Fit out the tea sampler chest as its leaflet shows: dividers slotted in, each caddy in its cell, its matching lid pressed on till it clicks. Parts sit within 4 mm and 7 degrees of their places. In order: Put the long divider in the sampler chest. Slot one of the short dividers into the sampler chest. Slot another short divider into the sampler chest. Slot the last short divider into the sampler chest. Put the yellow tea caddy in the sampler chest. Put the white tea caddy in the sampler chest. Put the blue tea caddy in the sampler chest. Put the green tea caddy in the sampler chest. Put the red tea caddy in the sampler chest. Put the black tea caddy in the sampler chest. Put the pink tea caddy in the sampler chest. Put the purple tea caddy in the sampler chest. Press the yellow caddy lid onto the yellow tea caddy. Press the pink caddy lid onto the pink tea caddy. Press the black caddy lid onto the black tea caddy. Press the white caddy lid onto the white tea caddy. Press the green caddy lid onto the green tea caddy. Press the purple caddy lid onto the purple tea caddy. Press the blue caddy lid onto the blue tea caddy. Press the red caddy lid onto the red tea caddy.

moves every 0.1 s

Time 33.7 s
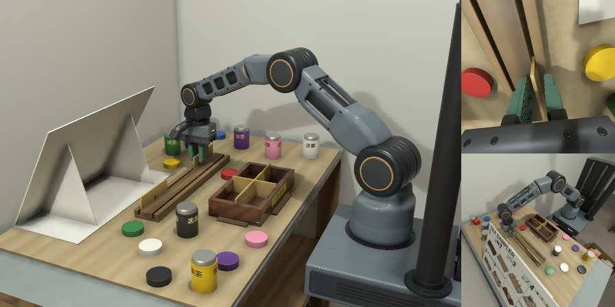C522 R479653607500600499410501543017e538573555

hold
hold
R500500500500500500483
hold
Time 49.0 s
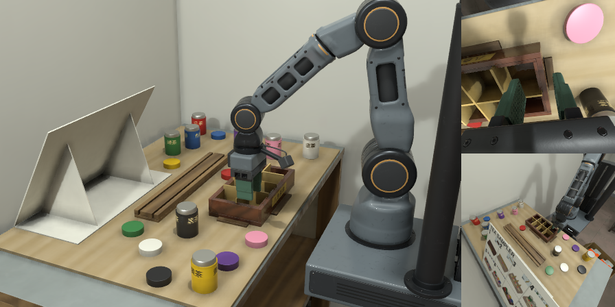C522 R511642526503600500458501409044e576540514

R479494443
R479495442
R478496443
R478496443
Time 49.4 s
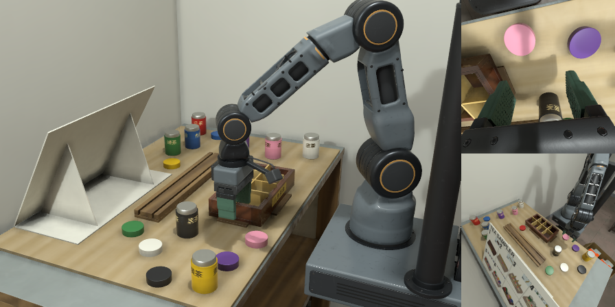C522 R502640502502600501458502409070e571540510

R478496442
R479496442
R479497443
R479498445
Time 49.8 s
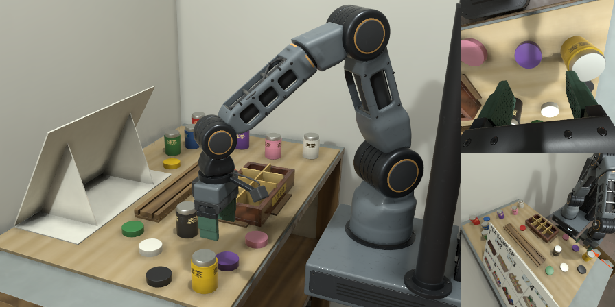C522 R493638479502600501458501409070e562543503

R482499452
R486500462
R492500478
hold
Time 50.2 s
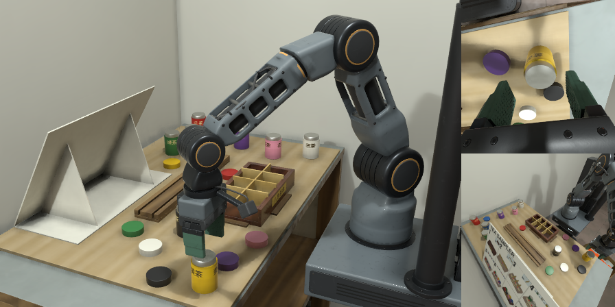C522 R488638466502600500458501409070e555547497

hold
hold
R498509500
R497518500
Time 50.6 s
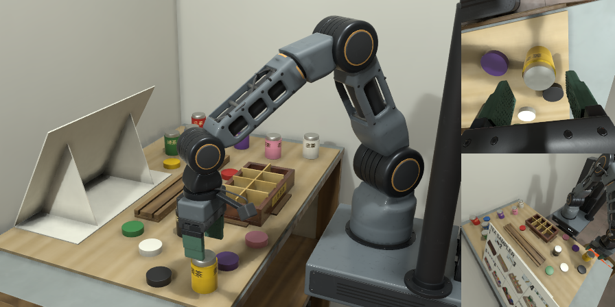C522 R487640466502600500458501409070e554548496

R498523500
R499521500500500501493
R500515500
R500510500
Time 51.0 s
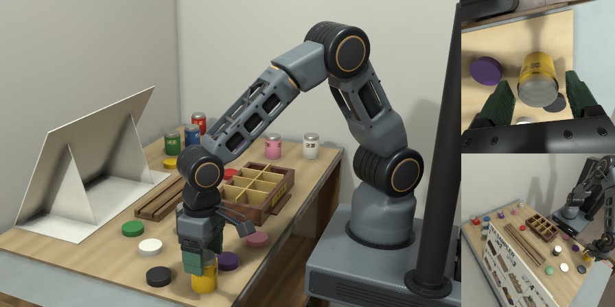C522 R487647466501600500458501409070e550550495

hold
hold
hold
R500500500500500500478
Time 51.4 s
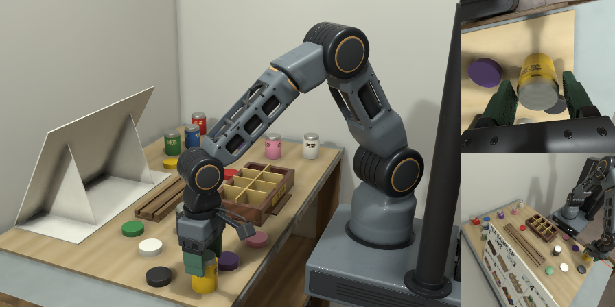C522 R487649466501600500458501409059e550550494

hold
hold
hold
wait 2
R500494500
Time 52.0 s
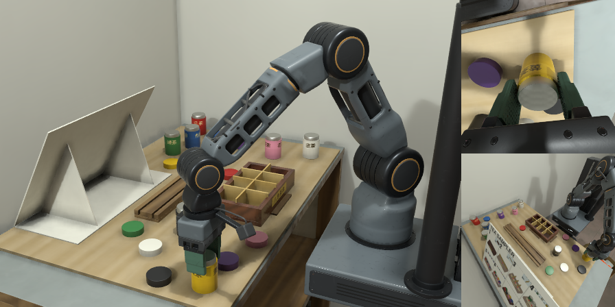C522 R487649466501600500458501409051e550550494

R501486503
R504474515
R507467530
R511468545
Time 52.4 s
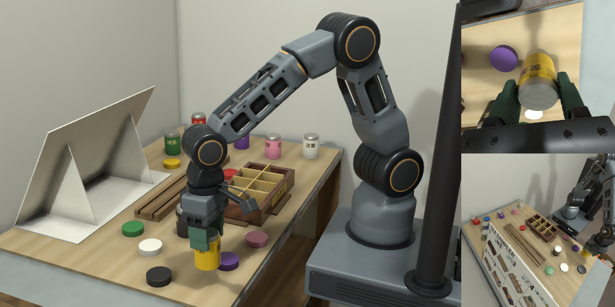C522 R489638474501600500458500409051e556546499

R513475553
R514482558
R514486560
R515489561
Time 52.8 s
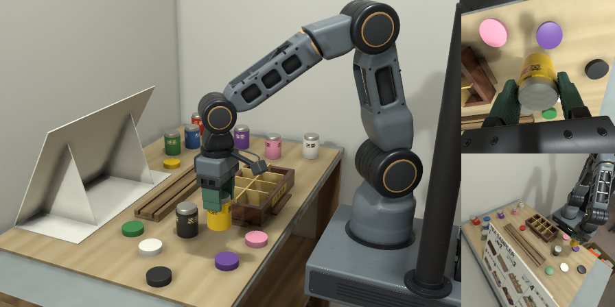C522 R494631495501600499458500409051e568541508

R515492561
R515495562
R515496562
R515497562
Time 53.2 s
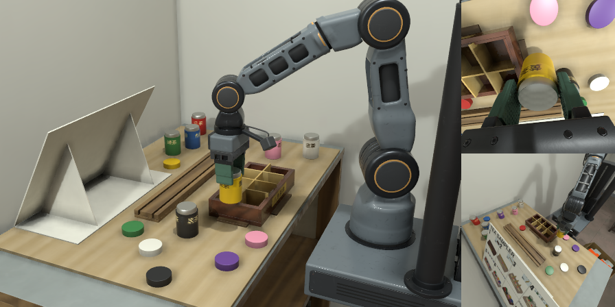C522 R502628523501600499458500409051e576540513

R515499562
R515500562
R515501562
R514503562
